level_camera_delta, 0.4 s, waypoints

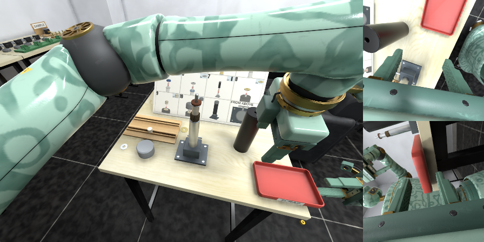R 384 396 168, -100 0 5, 0 100 -1, 44. L 180 241 202, 6 98 20, -18 20 -96, 72. Base. Head 9 43. Camera 1186, 0 68 74, 100 0 0

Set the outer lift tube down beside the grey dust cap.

R500500500500500500500 L499481530495477482500 B500500500
